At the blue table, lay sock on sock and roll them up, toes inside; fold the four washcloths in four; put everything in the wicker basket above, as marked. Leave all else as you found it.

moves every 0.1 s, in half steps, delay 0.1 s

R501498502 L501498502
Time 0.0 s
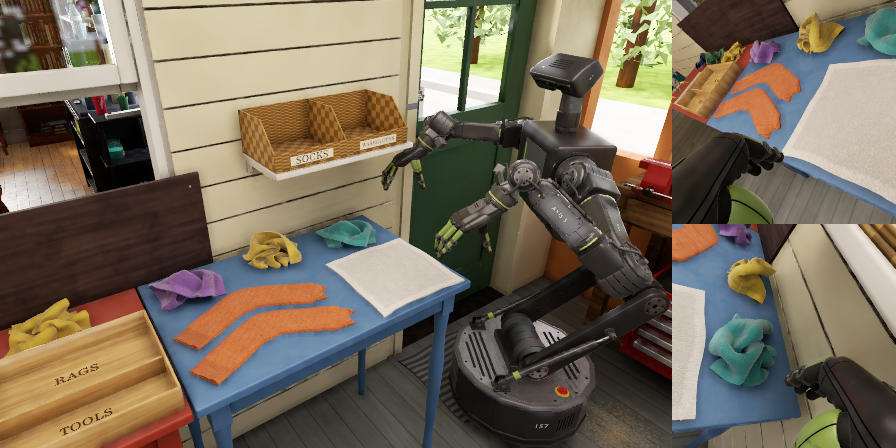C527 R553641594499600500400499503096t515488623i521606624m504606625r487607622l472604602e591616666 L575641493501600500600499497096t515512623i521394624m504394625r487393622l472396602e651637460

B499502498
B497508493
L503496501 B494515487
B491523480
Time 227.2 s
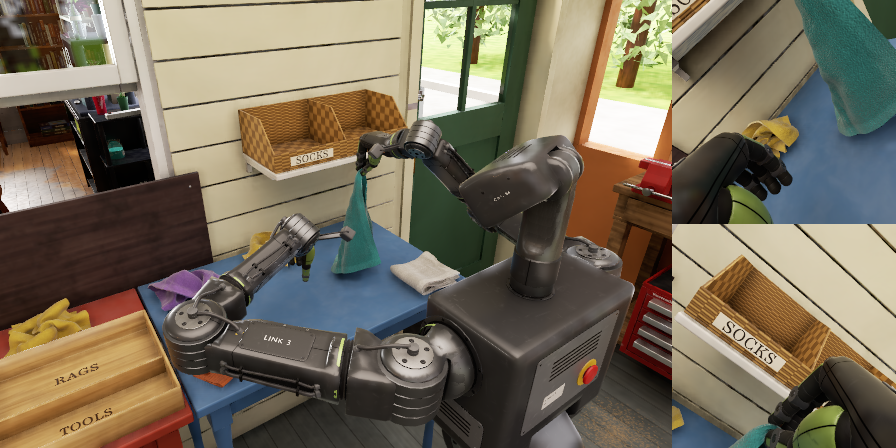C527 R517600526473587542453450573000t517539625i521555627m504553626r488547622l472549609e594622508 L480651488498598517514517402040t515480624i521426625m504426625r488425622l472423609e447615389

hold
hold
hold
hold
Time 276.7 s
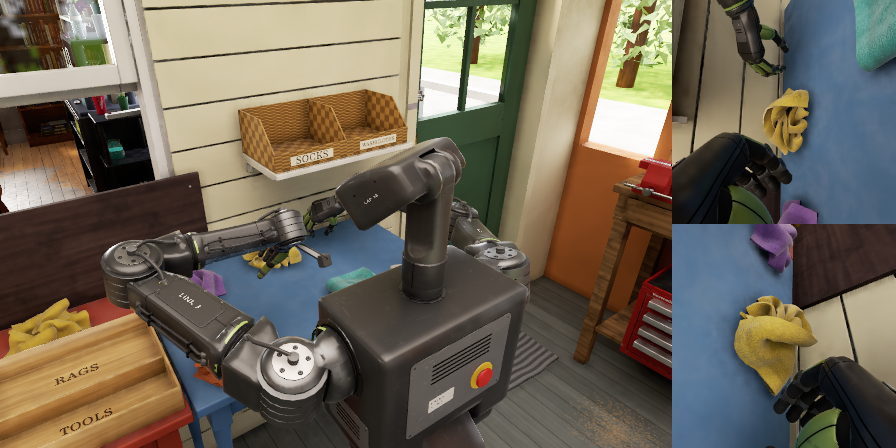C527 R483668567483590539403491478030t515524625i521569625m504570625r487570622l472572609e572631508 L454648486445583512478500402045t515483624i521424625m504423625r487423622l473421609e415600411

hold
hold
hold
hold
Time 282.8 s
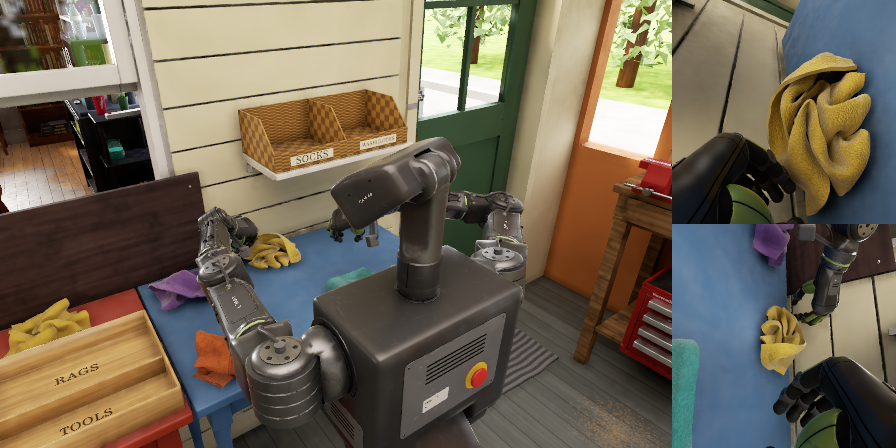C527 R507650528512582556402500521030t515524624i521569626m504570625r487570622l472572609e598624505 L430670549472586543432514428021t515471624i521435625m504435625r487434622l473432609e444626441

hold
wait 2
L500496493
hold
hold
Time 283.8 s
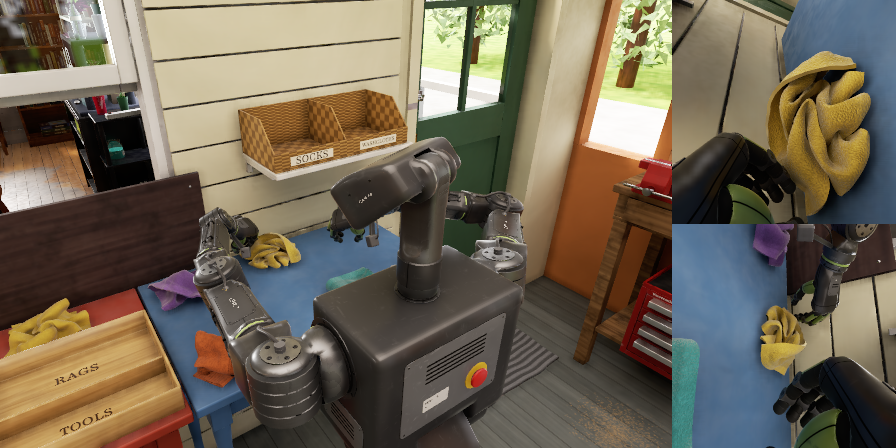C527 R507650528512582556402500521030t515524624i521569626m504570625r487570622l472572609e598624505 L430671550470585543433513427021t515471624i521435625m504435625r487434622l473432609e443627440

L503520508505494508500
L500518504505494508500
L499512503504496507500
L498506501
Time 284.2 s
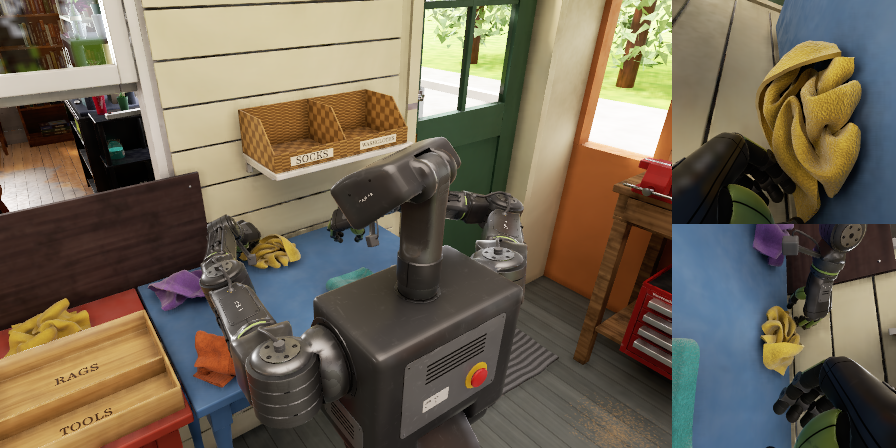C527 R507650528512582556402500521030t515524624i521569626m504570625r487570622l472572609e598624505 L429676552463581545435512425021t515471624i521435625m504435625r487434622l473432609e445630441

hold
hold
hold
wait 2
L501498494
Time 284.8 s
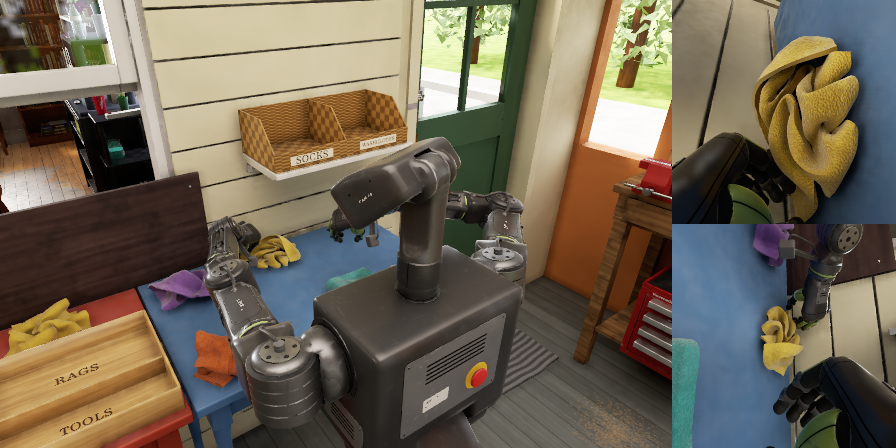C527 R507650528512582556402500521030t515524624i521569626m504570625r487570622l472572609e598624505 L429676553463581545435512425021t515471624i521435625m504435625r487434622l473432609e447630442

hold
hold
hold
L501500494
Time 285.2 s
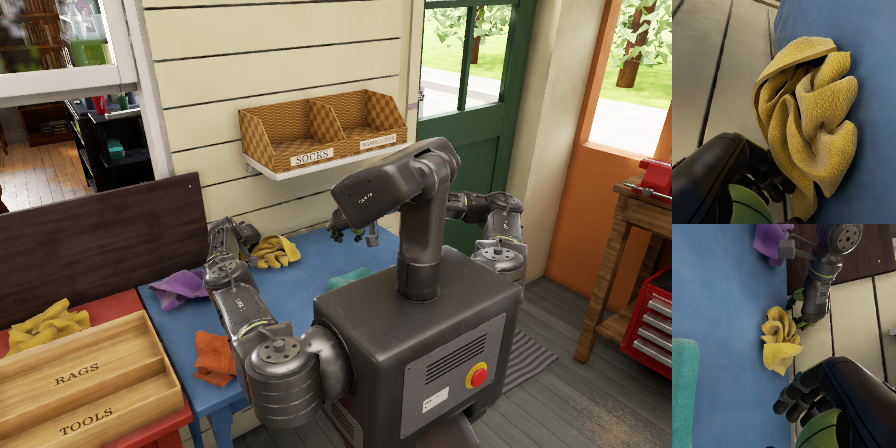C527 R507650528512582556402500521030t515524624i521569626m504570625r487570622l472572609e598624505 L429676553463581545435512425021t515471624i521435625m504435625r487434622l473432609e447630442

L501502494
L500504496
L500504496
L501504494
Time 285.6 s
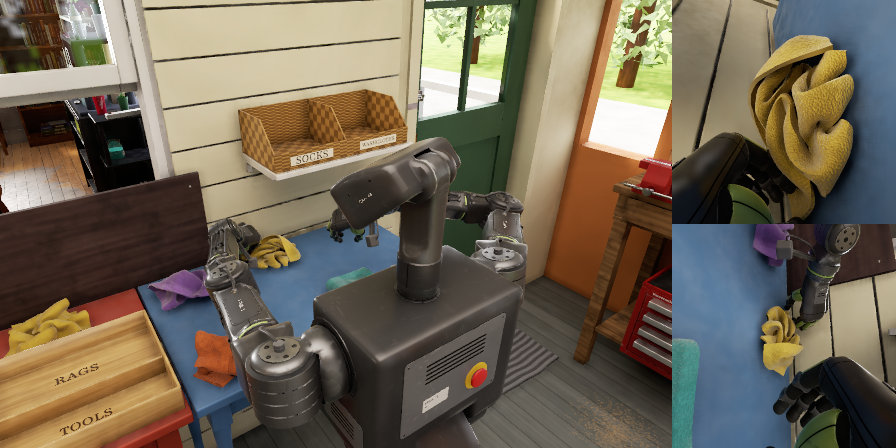C527 R507650528512582556402500521030t515524624i521569626m504570625r487570622l472572609e598624505 L429677552463581545435512425021t515471624i521435625m504435625r487434622l473432609e447630442

L501502494
L500500496
hold
L501498494
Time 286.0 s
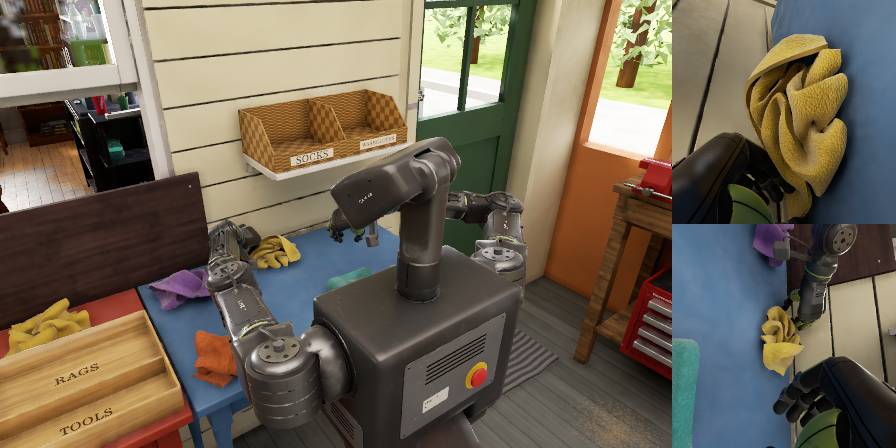C527 R507650528512582556402500521030t515524624i521569626m504570625r487570622l472572609e598624505 L429678552463581545435512425021t515471624i521435625m504435625r487434622l473432609e448631442

hold
hold
hold
Li500501500
L500500496
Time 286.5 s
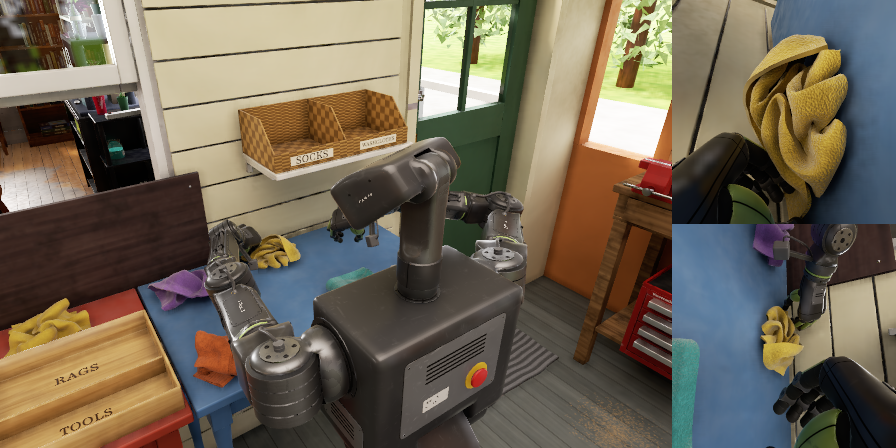C527 R507650528512582556402500521030t515524624i521569626m504570625r487570622l472572609e598624505 L429678552463581545435512425021t515471624i521435625m504435625r487434622l473432609e447631442

L500502496
L501504494
hold
L500504496
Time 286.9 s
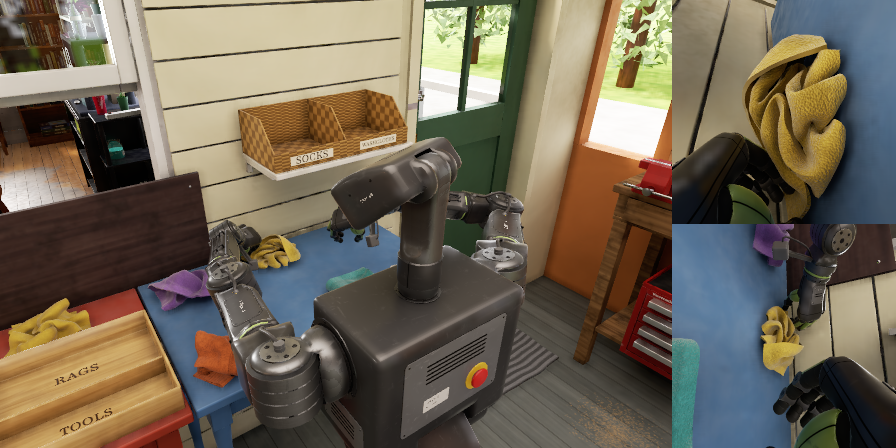C527 R507650528512582556402500521030t515524624i521569626m504570625r487570622l472572609e598624505 L429679552463581545435512425021t514471624i521435625m504435625r487434622l473432609e448631442

Lt501500500
Li501500500
hold
Lt502500500
hold
Lt501495500i500505500m500505500r500505500l500504500
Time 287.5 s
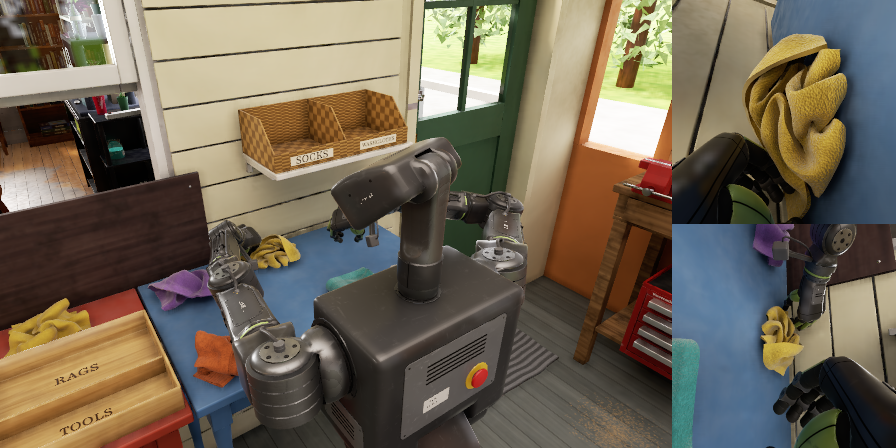C527 R507650528512582556402500521030t515524624i521569626m504570625r487570622l472572609e598624505 L429679552463581545435512425021t514471624i521435625m504435625r487434622l473432609e448631442

hold
Li500505500m500506500r500505500l500505500
Lt500496500i500504500m500506500r500505500l499504500
L498506494t500496500i500501500m500506500r500505500l499504500
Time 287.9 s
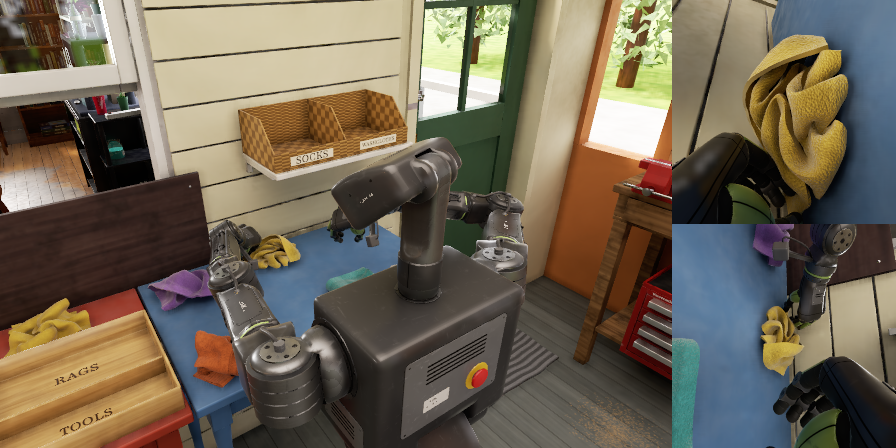C527 R507650528512582556402500521030t515524624i521569626m504570625r487570622l472572609e598624505 L430678553463581545435513425011t515466624i521438626m504442626r487441622l473438609e448631442

Lt500496500m500506499r500505500l500505500
Lt500496500m500506499r500505500l500505500
Lt500495500m500505500r500505500l500505500
Lt500495500m500504500r500506500l500505500
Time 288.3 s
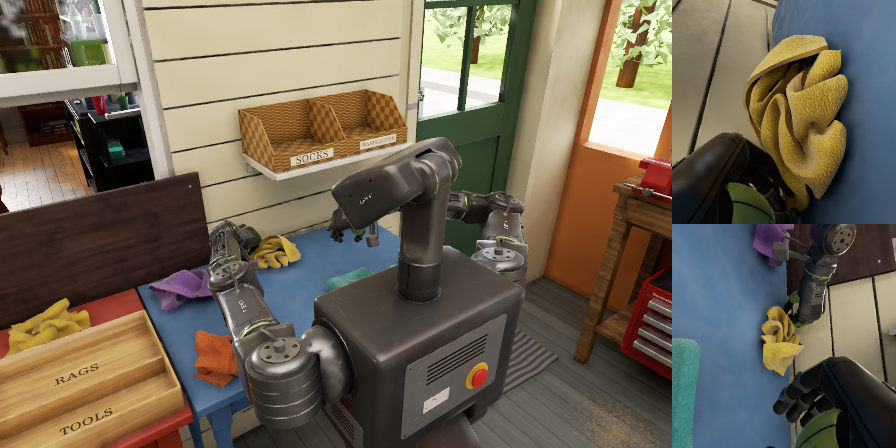C527 R507650528512582556402500521030t515524624i521569626m504570625r487570622l472572609e598624505 L429678553463581545435513425004t515462625i521437626m504449625r487447622l472443609e449631442

Lt500495500m500504500r500506500l500505500
Lt500494500l500505500
Lt500494500
Lt500495499i500503499r500499500l500501500
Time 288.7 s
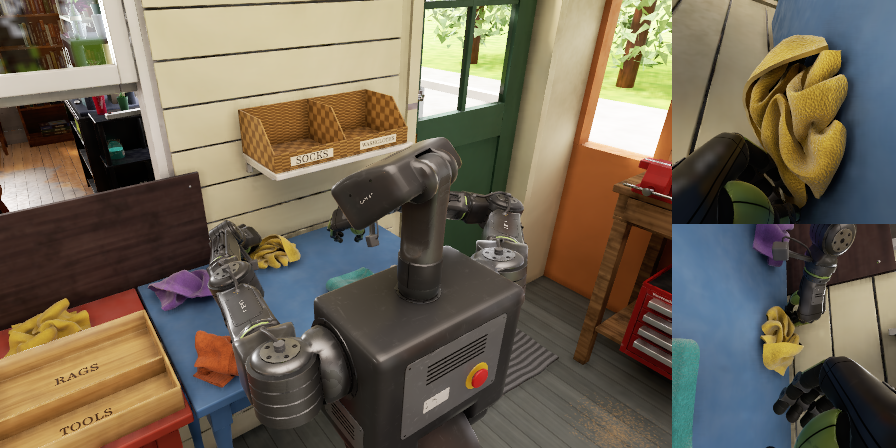C527 R507650528512582556402500521030t515524624i521569626m504570625r487570622l472572609e598624505 L429678552463581545435513425000t515458626i521437626m504452626r487453622l472450609e449631442

Lt501485494i500511497m501505497r500500499l500501500
Lt503474489i500517495m501508496
Lt504468484i499520493m501510494r500501500
Lt503471485i499519493
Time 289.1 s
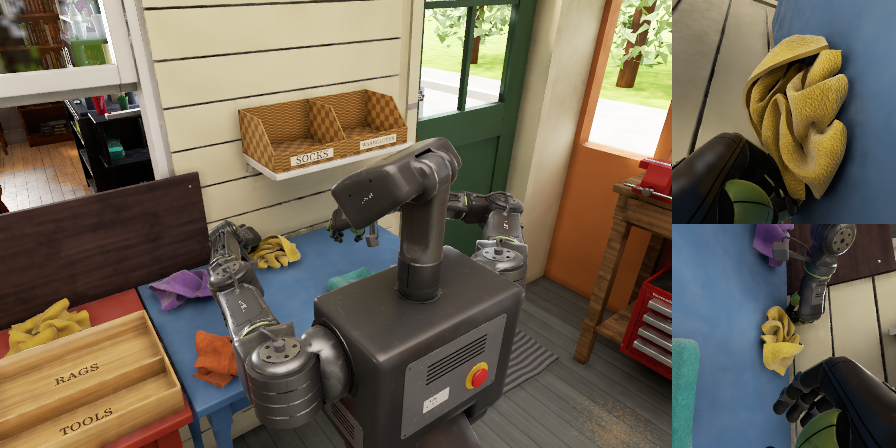C527 R507650528512582556402500521030t515524624i521569626m504570625r487570622l472572609e598624505 L429678553463581545435513425000t516449623i521441625m504454625r487453621l472451609e449631442

L498504494t503477487m501507496
hold
L500506496
Lt504479488
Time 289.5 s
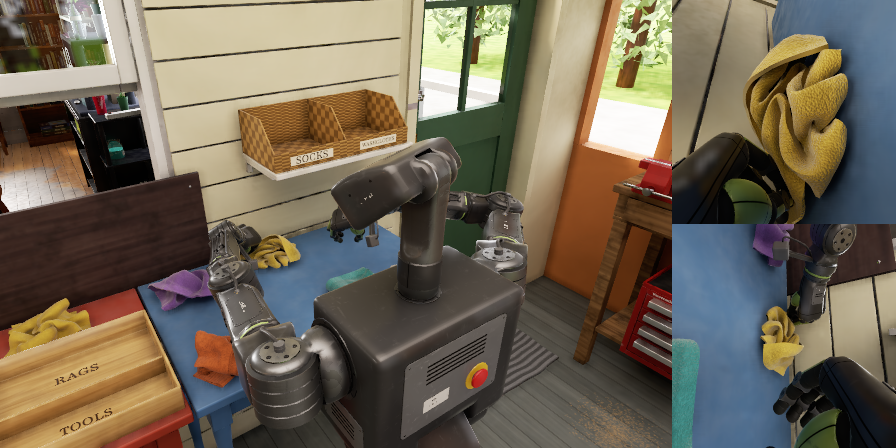C527 R507650528512582556402500521030t515524624i521569626m504570625r487570622l472572609e598624505 L429678552463581545435513425000t515446621i521441626m504457623r487454622l472451609e448631442

hold
hold
hold
hold
hold
hold
hold
Lm501504498
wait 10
L500498493499498498500
L499492491
